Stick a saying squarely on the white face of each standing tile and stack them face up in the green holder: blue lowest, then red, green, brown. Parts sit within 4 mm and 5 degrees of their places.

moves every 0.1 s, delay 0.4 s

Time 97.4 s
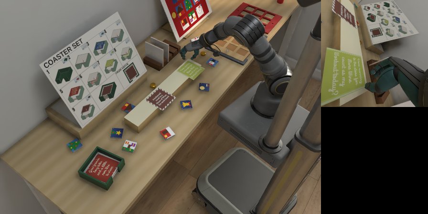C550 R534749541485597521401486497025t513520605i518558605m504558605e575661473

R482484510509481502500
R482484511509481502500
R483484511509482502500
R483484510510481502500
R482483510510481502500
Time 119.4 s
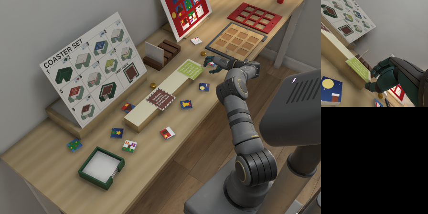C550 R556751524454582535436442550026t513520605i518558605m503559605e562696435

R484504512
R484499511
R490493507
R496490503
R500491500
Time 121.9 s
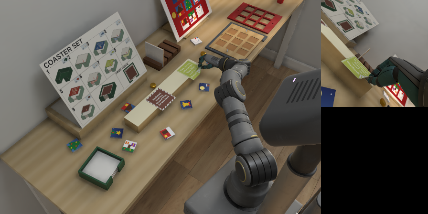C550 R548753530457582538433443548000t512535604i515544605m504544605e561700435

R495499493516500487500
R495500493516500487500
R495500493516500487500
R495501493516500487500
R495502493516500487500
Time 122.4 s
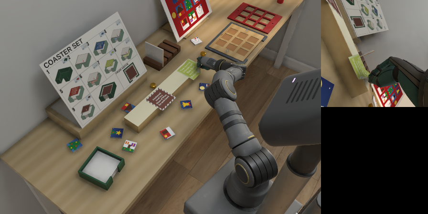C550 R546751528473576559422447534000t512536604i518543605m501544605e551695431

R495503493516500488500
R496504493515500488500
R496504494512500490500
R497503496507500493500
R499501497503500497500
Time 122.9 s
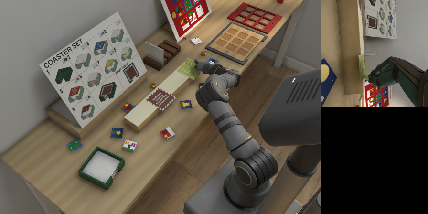C550 R545751526488561578412457521000t512536604i518543605m501544605e544692427

R499494498
R498487499e496494495
R496482499
R494480500499500501500
R495477501496500503500
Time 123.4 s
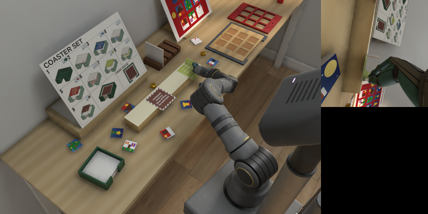C550 R544751525495550586407465515000t511536604i518542605m501544605e539693424

R496475501493500505500
R498476502488501508500
R500480503485501510500
R502483503482501511500
R503485503482501512500
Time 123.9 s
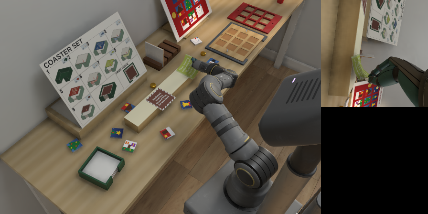C550 R542743525494553585408464516000t512536604i518542605m501544605e538689422

R502485503481501512500
R502486504482501512500
R503486504482501512500
R503487504482501512500t506529484m503490494e513503508
R502487504481501512500e513505509
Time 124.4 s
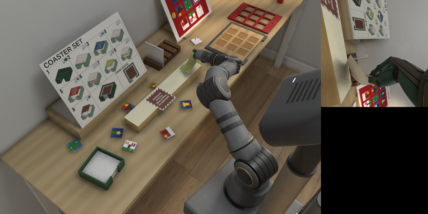C550 R542735525485571569416454528000t512536604i518542605m501544605e543682422

R502487504482501511500
R502487504483501511500
R502488503484501510500
R501493502489500507500
R501496501
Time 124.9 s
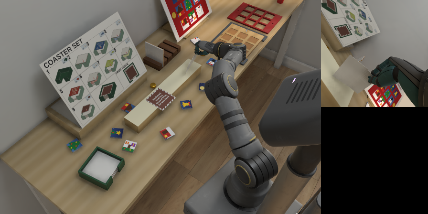C550 R542729526470584546425450544000t512536604i518542605m501543604e550682425

hold
hold
R500500500
hold
B496506500
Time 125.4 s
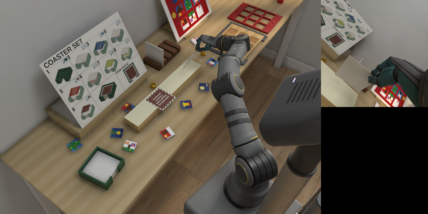C550 R543725527461587530431451553000t512536604i518542605m501543604e555684428

B489516500
B482527500
B476536500
B470543499
B467549499
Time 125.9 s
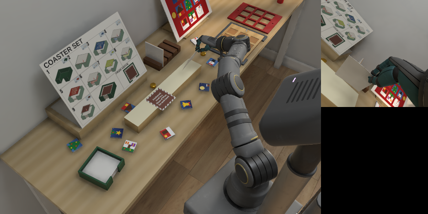C550 R542726526461587530431451553000t512536604i518542605m501543604e555684427

B465551500
B466550500
B468547499
B472541499
B477533500
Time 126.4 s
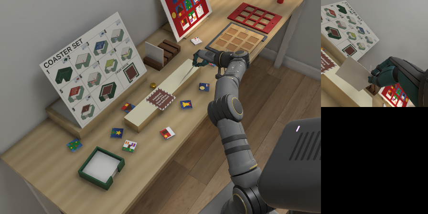C550 R537725499461587531431450553000t512536604i518542605m501543604e550684404

B484523500
B492512500
hold
hold
hold
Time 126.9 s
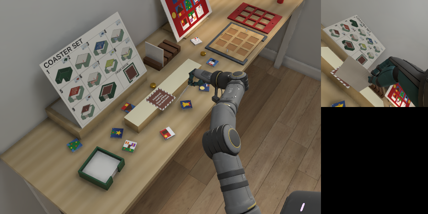C550 R531725472461587531431450553000t512536604i518542605m501543604e544684376

hold
hold
hold
R485501489500499500500
R469502478500498500500
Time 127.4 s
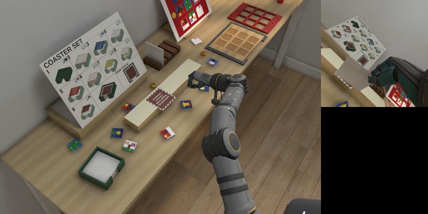C550 R531725471461587531431451553000t512536604i518542605m501543604e543684372

R456502468500497500500m503489494
R453502465500497500500
R452503464500497500500
R452503465499496500500m501490495e478484470
R452503465499496500500e480486471
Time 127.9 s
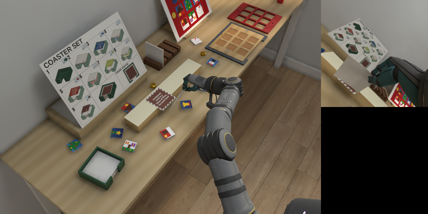C550 R524726466461587530431450552000t512536604i518542605m501543604e540681369

R452503465499496500500m499491495e483487471
R452503465500497500500m498492496e486487471
R452503465500497500500e489488472
R452502465500496500500m500490494e490490473
R452502465499496500500
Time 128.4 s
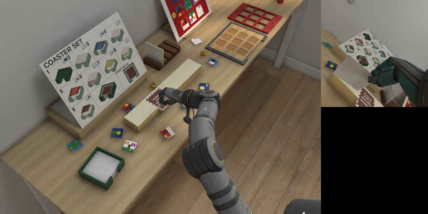C550 R501727449459587528428450549000t513536604i518542605m507544605e528672355

R452503465499496500500
R452503465500497500500
R452503464500497500500m503489494
R452502465500497500500e492499478
R453503465500496500500e490501480
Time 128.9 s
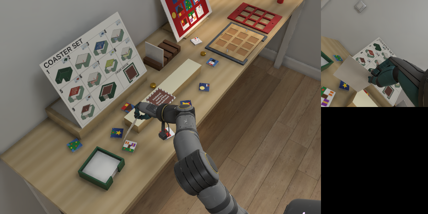C550 R478729432457587526426450545000t512536604i518542605m502543605e523667342

R455504467e490503482
R465509474500498501500m501490494
R476513483500498501500
R488511492
hold
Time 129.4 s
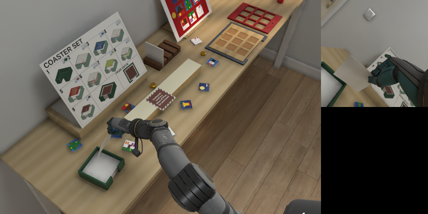C550 R455730416456587523423450541000t512536604i518542605m503543605e519665332

hold
hold
hold
hold
hold
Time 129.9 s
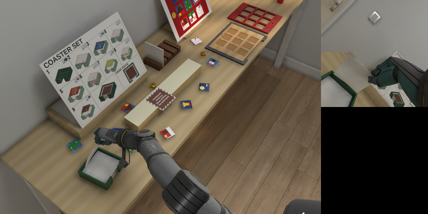C550 R447734409455586523423450539000t512536604i518542605m503543605e516668329

R501499501
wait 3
R500510499500499499500
R501521498500497499500
R503525497499497498500
R507523497498499497500
R511519495496500493500
R512518494494500489500e500500499
R510518495493500485500t506530483e499501500
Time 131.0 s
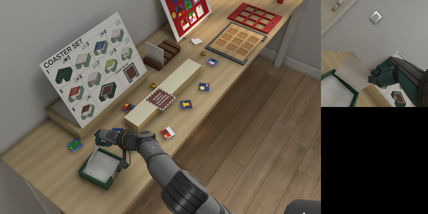C550 R447737409455587522422450538000t512536604i518542605m503543605e515669330

R507519497492500483500i498482490
R504518499493500484500
R502516501494500487500
R501510501496500492500
R501504501
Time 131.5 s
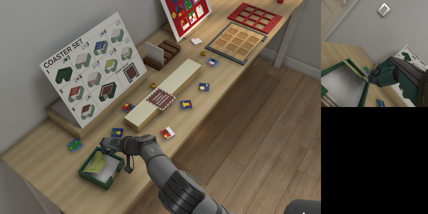C550 R451748406467593515416464540000t512536604i518542605m503543605e514671330

R501500500500500499500
hold
hold
R501500502500502500500
R502501502500504500500
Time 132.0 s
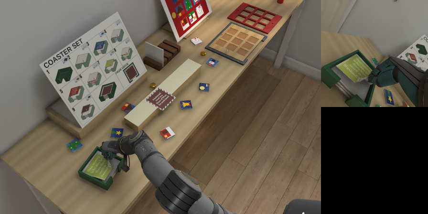C550 R453754406484598507411483542000t513536604i518542605m503543605e512673332

R501504502499504499500
R501506501499502498500
R500507501499501498500
R500506501499500498500
hold
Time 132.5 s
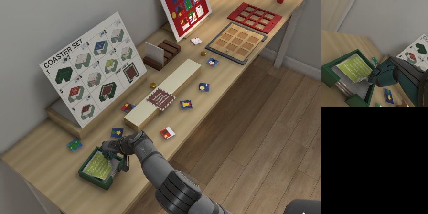C550 R453754406485599508412483544000t513536604i518542605m503543605e512673332

hold
hold
Rt505523489i498486493m501493496
Rt502508497i499495498m500497499
Rt500499500i500501500m500501500
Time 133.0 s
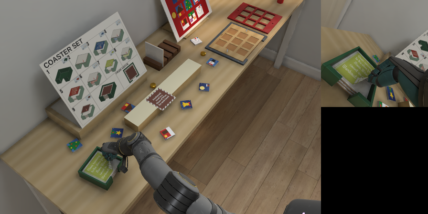C550 R453757406488599507412486546000t513536604i518542605m503543605e511675332

Rt499499500i499501500
Rt500498500i500502500m500502500
Rt500498500i500502500m500503500
Rt500494500i500506500m500506500
Rt500492500i500507500m500506500
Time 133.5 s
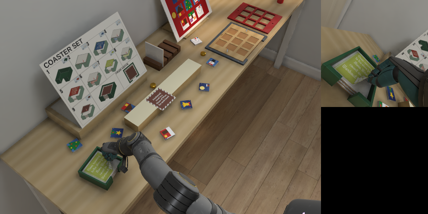C550 R453757406488599507412486546000t513534604i518544605m503544605e511675332

Rt500491499
hold
R501500500t500495499m500501500
R500504500t500498500
R500507500
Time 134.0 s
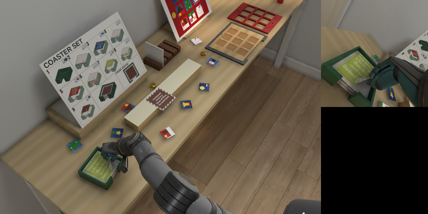C550 R453757406488599507412486546009t513528605i518550605m503550605e511675332

R503506499t500501501
R507503498
R508499497t500503500
R508495496t500503500
R506490497
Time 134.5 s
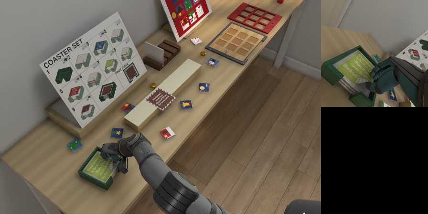C550 R453759406488599507412486546017t512522604i518552605m503552605e511675333

R503484499
R495481502498499497500
R488480505496499494500
R490487504497499494500
hold
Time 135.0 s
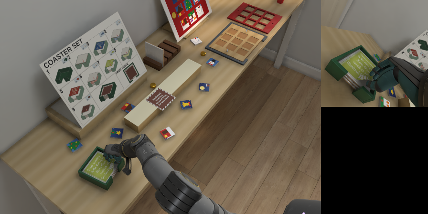C550 R456757405488599507412486546013t513526604i518552605m503552605e512673331

R500498501
hold
hold
R500511500499500499500
R500522500
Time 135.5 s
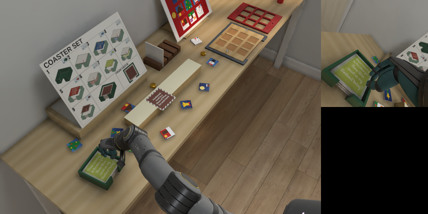C550 R453751406494600503411493545013t513526604i518552605m503552605e512673331

R499527501499501499500
R500522501
R500513500
hold
hold
hold
